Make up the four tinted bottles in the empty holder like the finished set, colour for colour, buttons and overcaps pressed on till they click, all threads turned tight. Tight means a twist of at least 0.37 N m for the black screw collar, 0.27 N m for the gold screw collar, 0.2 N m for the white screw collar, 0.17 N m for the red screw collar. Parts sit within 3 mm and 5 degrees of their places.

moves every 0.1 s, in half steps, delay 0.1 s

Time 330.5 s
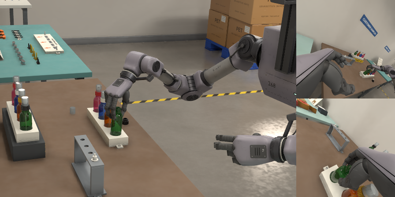C521 R479675657496599490438490423034t515521624i523571625m505570625r488543556l472540551e554668725 L564639536475534591596500526063t515492624i524415625m505415625r489459566l473462559e666666524

R495514485518500492500
R497518492
R499520499504500498500
R500516500
hold
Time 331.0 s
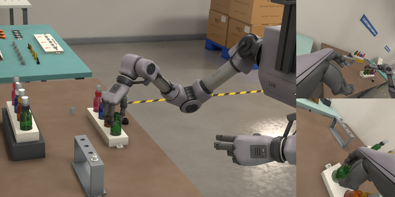C521 R479680655501600501437501422034t515521624i523571625m505570625r488543556l472540551e551674707 L564639536475534591596500526063t515492624i524415625m505415625r489459566l473462559e666666524

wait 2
Rt500511498i500495499m500494498
Rt500504500i500498500m500498500
Rt500499500i500501500m500501500
hold
Ri500501500m500501500
Rt500499500i500501500m500501500
Rt500497500i500503500m500503500
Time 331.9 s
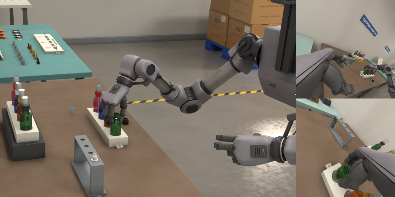C521 R479680654501600501437501422038t515519624i523572625m505572626r488543556l472540551e552675707 L564639536475534591596500526063t515492624i524415625m505415625r489459566l473462559e666666524

Rt500493500i501507500m500508500r500499503l500499502
Rt500492500i501510500m500510500r500499505l501498505
Ri501507500r500499505l501497506
Rr500499506l500498505
Rr500499505l500500504
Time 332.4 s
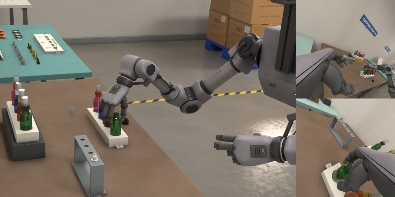C521 R479680654501600501437501422056t514511624i524582625m505582626r488542561l473538556e552675707 L564639536475534591596500526063t515492624i524415625m505415625r489459566l473462559e666666524

Rr500499504
hold
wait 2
R500498500
R500490500
R500476500
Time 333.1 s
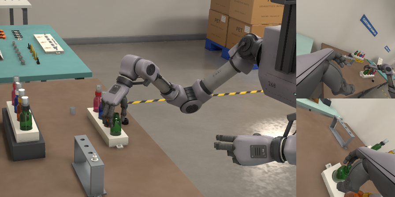C521 R479680654501600501437501422057t514510624i524582625m505583626r489540565l473538559e552675707 L564639536475534591596500526063t515492624i524415625m505415625r489459566l473462559e666666524

R500458497r500500501
R498444493t501502500i500498500m500498500
R496440475500502500500t501505500i499495500m500494500
R494448451t500509500i499492500m500491500
R490462423500504500500t500511500i499490500m500490500
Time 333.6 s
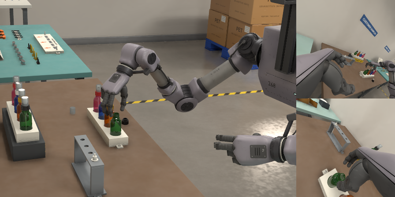C521 R478667651501600501437501423051t515513624i523579625m505579626r489540566l473538559e546671701 L564639536475534591596500526063t515492624i524415625m505415625r489459566l473462559e666666524

R486474403500506500500t500510500i500496500m500494500
R486484394500506500500t500503500i500496500m500495500
R486492392501506501500i500500501m500499500
R487496393501506501500t500503499i500497500m500497499r500500499
R487498390499506501500t500501500i500499500m500499500
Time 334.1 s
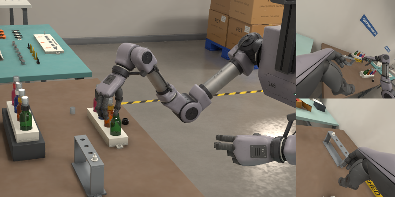C521 R475661624501600501433501426034t515522624i523572626m505570626r489540566l473538559e545667665 L564639536475534591596500526063t515492624i524415625m505415625r489459566l473462559e666666524

R486500392499506501500t500503499i500497499m500498499
R484502390500506503500t501507499i500495499m500496499r500500498l500500499
R486502389500506503500t500500501i500499500m500501500r500500501l500499500
R487502393499506501500t500498501
R485502393499508501500
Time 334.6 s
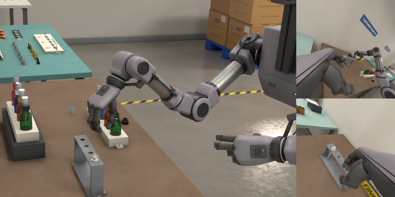C521 R471661594501600501429501430026t515526624i522568625m505568625r489540565l473538559e549656640 L564639536475534591596500526063t515492624i524415625m505415625r489459566l473462559e666666524

R485502396499508501500i500501500
R486508403499506501500
R487514420499504501500
R491514445499504501500
R495512468
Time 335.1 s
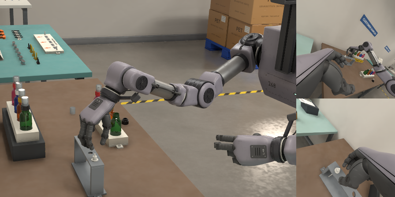C521 R468663568501600501426501433030t515524625i522569625m505570625r489540566l473537559e550639627 L564639536475534591596500526063t515492624i524415625m505415625r489459566l473462559e666666524

R497510483
hold
hold
hold
hold
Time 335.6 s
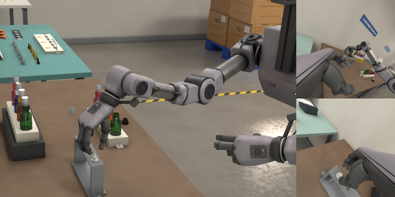C521 R468664565500600500425500434030t515524625i522569625m505570625r489540566l473537559e550634626 L564639536475534591596500526063t515492624i524415625m505415625r489459566l473462559e666666524

R499510501
R500518500
R500526500
R500530500t500503500i500499500m500499500
R501522501t500506500i500496500m500495500
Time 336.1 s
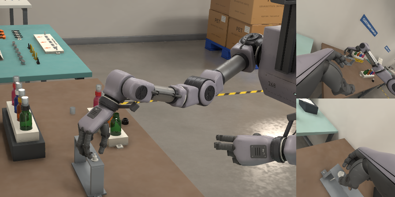C521 R468669565500600500425500434030t515524625i522569625m505570625r489540566l473537559e550636626 L564639536475534591596500526063t515492624i524415625m505415625r489459566l473462559e666666524

R500512500t500506500
R500504500497500500500t500505500i500496500m500495500
Rt500505500i500496500m500495500
R500500500500500500500t500505500i500496500m500495500
Rt500505500i500496500m500495500
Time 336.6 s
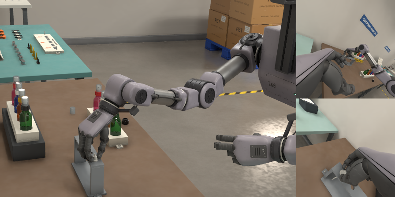C521 R468671565500600499425499434015t515533625i522563625m505562625r489540566l473537559e551638627 L564639536475534591596500526063t515492624i524415625m505415625r489459566l473462559e666666524

Rt500505500i500496500m500495500
Rt500500499i500496500m500495500
Rt500500499i500495500m500499500
R500500500i500495500m500500499
R500492500i500495500
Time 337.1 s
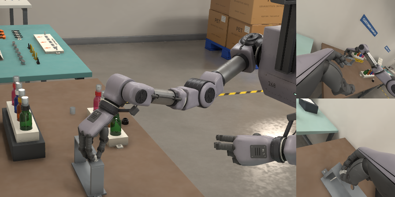C521 R468671565500600499425500434009t515533625i521557625m505558626r489540566l473537559e550638627 L564639536475534591596500526063t515492624i524415625m505415625r489459566l473462559e666666524

R500478500t500507498i500498499m500496499r500500499
R500454500t501513496i500497498m500493498r500500497l500500498
R500434500t501511497m500494498
R500418500i500495498r500500497l500500497
R499410501t501510497i499493498r500500497
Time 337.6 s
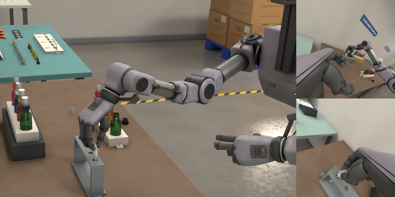C521 R468660565500600499425500434005t515536624i521557625m505555625r489540564l473537557e550634626 L564639536475534591596500526063t515492624i524415625m505415625r489459566l473462559e666666524

R499414501r500500497l500500498
R501426501m500495498r500500497l500500498
R501450501r500500497l500500498
R500474500
R500490500t502511497r500501497l500501498
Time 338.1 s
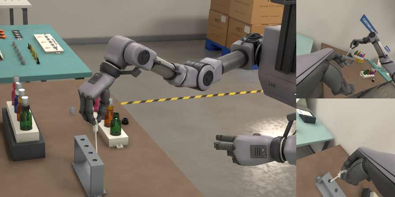C521 R468640566500600499425499434005t515536624i521556626m505555625r489541559l473537554e547622625 L564639536475534591596500526063t515492624i524415625m505415625r489459566l473462559e666666524

hold
hold
Rr500501499l500501499
B499499500
B496494500
Rr500501500l500501499 B490484500
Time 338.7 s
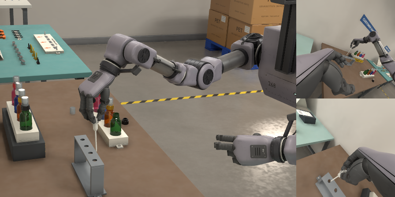C521 R468640566500600499425500434005t515536624i521557626m505555625r488542556l473539552e547621625 L564639536475534591596500526063t515492624i524415625m505415625r489459566l473462559e666666525

B484473500
B477464500
B472456501
B468450501
B467448501
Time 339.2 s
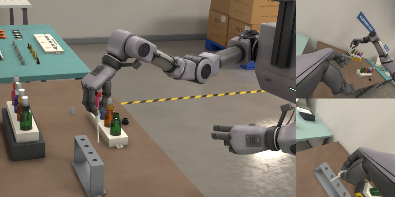C521 R468640584500600499425500434005t515536624i521557626m505555625r488543556l472540551e547621643 L564638554475534591596500526063t515492624i524415625m505415625r489459566l473462559e666666543

B467447500
B469450500
B471454501
B475461501
B481470500
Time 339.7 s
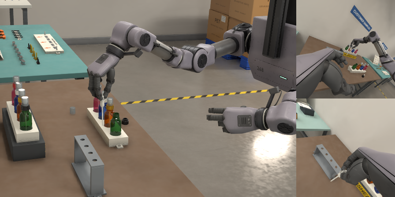C521 R469640617500600499425500434005t515536624i521557626m505555625r488543556l472540551e548621676 L565639587475534591596500527063t515492624i524415625m505415625r489459566l473462559e667666576

B487480500
B495491500
hold
hold
hold
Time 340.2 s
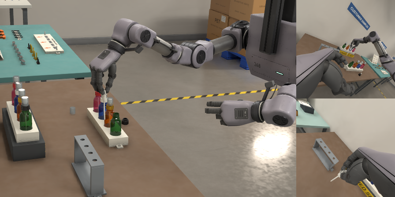C521 R469640628500600499425500434005t515536624i521557626m505555625r488543556l472540551e548621687 L565639598475534591596500527063t515492624i524415625m505415625r489459566l473462559e667666587

hold
hold
hold
R506500514
R514500535499500501500
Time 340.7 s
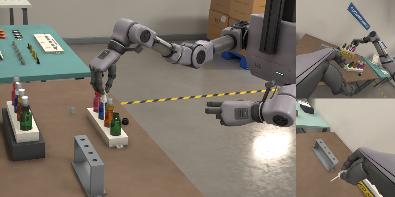C521 R469640627500600499425500434005t515536624i521557626m505555625r488543556l472540551e548621687 L565639598475534591596500527063t515492624i524415625m505415625r489459566l473462559e667666587

R524502560497500503500i499492497l500501500
R531502581497500503500t502512496i499491496m500494497
R535504589497500503500t502514495
R531506584497500503500t502515495i499491496m500493497
R525506564
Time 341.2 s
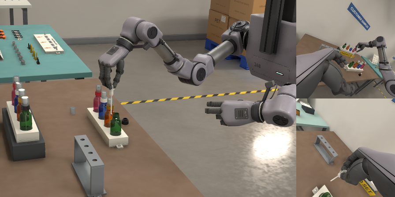C521 R475640644497600496425495434004t515536624i521556625m505554625r488543556l472541551e551642691 L565639598475534591596500527063t515492624i524415625m505415625r489459566l473462559e667666587

R516504542500500500500m500494497
R506502520
R502502507t502512496i499492497m500495498
Rt501510497i499493497m500496498
hold
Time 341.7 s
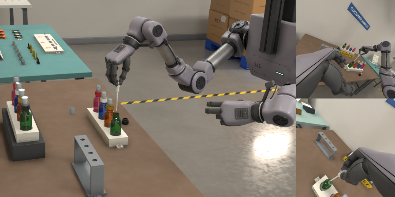C521 R479641655496600495425494434004t515536624i521556625m505554625r488543556l472541551e552650695 L565639598475534591596500527063t515492624i524415625m505415625r489459566l473462559e667666587

hold
hold
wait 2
R500500497
hold
hold
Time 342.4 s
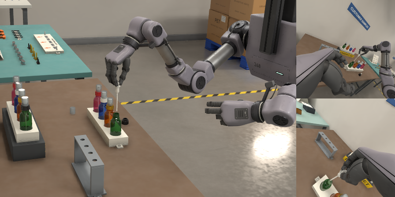C521 R479641654496600496425494434004t515536624i521557625m505554625r488543556l472541551e552649695 L565639598475534591596500527063t515492624i524415625m505415625r489459566l473462559e667666587

hold
R500502500501500501500
R500508500504500501500
R500522500
R500538500503500500500
R500554500
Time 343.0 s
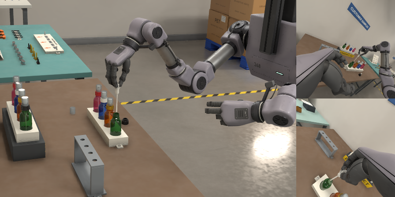C521 R479643654495600498425495434004t515536624i521557625m505554625r488543556l472541551e553650695 L565639598475534591596500527063t515492624i524415625m505415625r489459566l473462559e667666587

R500562500
R500564500
R500558500
R500548500
R500536500
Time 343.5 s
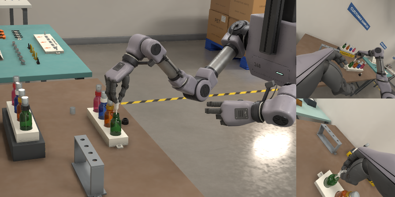C521 R479659654495600498425496434004t515536624i521557625m505554625r488543556l472541551e557659697 L565639598475534591596500527063t515492624i524415625m505415625r489459566l473462559e667666587

R500530500
R500526500
R500520500
R500514500
hold
